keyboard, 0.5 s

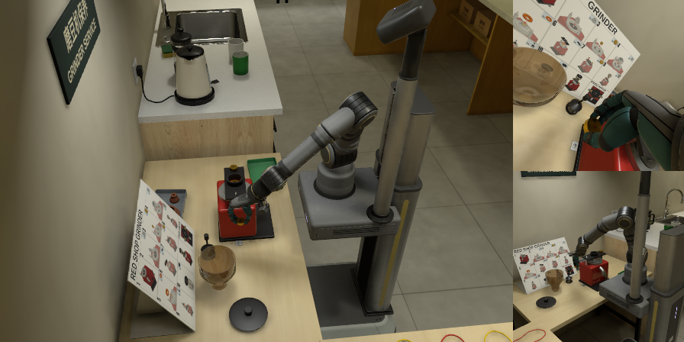R -66 1078 1103, 0 100 -1, -96 0 29, 20, tips 13 22 104, 20 54 105, 5 54 105. Base. Camera 1252, -1 62 78, 100 1 0

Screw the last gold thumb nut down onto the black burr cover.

> a1 r23 w7 q27 x15
